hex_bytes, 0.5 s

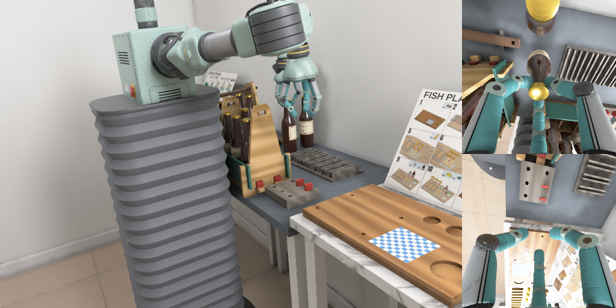R 176 243 1048, 5 100 6, 99 -6 10, 38, tips 0 -27 147, 23 13 146, -23 14 147. L 197 323 1565, 0 100 0, 91 0 -41, 21, tips 0 18 146, 16 -10 146, -17 -10 146. Base. Camera 538, -4 31 95, 99 11 0

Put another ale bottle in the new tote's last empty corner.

8007FE800800800800BB88008008008008008008008008004A18484E3800800800F448007B37B77A183679385983677D800800800
